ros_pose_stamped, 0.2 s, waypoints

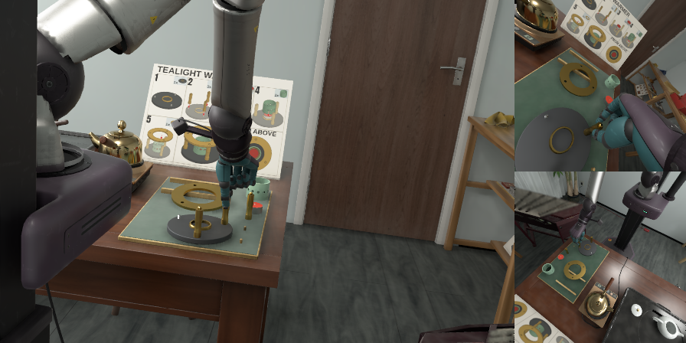R 559 -150 859, 6 0 -100, 100 0 6, 2, tips 14 35 125, 16 59 125, 7 45 69, -10 41 62, -22 40 57. Camera -585 -377 1271, 95 14 -28, 18 -98 11
pose: {position: {x: 0.5587, y: -0.1497, z: 0.8586}, orientation: {x: 0.708, y: 0.705, z: 0.022, w: 0.019}}
gripper: {position: 0.0018}
thumb: {thumb_x: 0.0137, thumb_y: 0.0353, thumb_z: 0.1250}
index: {index_x: 0.0159, index_y: 0.0592, index_z: 0.1253}
middle: {middle_x: 0.0068, middle_y: 0.0450, middle_z: 0.0692}
ring: {ring_x: -0.0096, ring_y: 0.0409, ring_z: 0.0622}
little: {little_x: -0.0217, little_y: 0.0404, little_z: 0.0566}

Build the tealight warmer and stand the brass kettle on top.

pose: {position: {x: 0.5587, y: -0.1494, z: 0.8585}, orientation: {x: 0.708, y: 0.705, z: 0.022, w: 0.019}}
gripper: {position: 0.0056}
thumb: {thumb_x: 0.0157, thumb_y: 0.0313, thumb_z: 0.1250}
index: {index_x: 0.0149, index_y: 0.0632, index_z: 0.1253}
middle: {middle_x: 0.0068, middle_y: 0.0449, middle_z: 0.0684}
little: {little_x: -0.0215, little_y: 0.0404, little_z: 0.0567}
